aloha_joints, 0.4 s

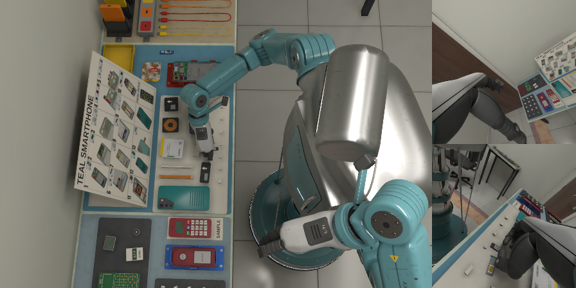R joints 10 38 -21 108 68 -80 -48, 341 -208 840, -13 -3 -99, 23 97 -6, 3, tips 17 34 106, 18 60 108, 6 43 74. L joints 166 42 -82 97 121 -115 64, 256 198 1483, 0 0 -100, -100 0 0, 96, tips 15 12 123, 21 -106 124, 4 -106 125. Torso joints 365. Base. Camera 387 268 2296, -4 -32 -95, -97 24 -4
[2.890, 0.739, -1.438, 1.695, 2.116, -2.011, 1.113, 1.00, 0.015, 0.012, 0.123, 0.021, -0.106, 0.124, 0.004, -0.106, 0.125, 0.183, 0.671, -0.359, 1.888, 1.182, -1.389, -0.833, 0.03, 0.017, 0.034, 0.106, 0.018, 0.060, 0.108, 0.006, 0.043, 0.074, 0.365, 0.000, 0.000, 0.000]

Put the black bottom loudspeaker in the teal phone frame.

[2.890, 0.740, -1.438, 1.695, 2.115, -2.011, 1.112, 1.00, 0.015, 0.012, 0.123, 0.021, -0.106, 0.124, 0.004, -0.106, 0.125, 0.136, 0.660, -0.346, 1.851, 1.205, -1.326, -0.898, 0.03, 0.017, 0.034, 0.106, 0.018, 0.060, 0.108, 0.006, 0.044, 0.074, 0.365, 0.000, 0.000, 0.000]
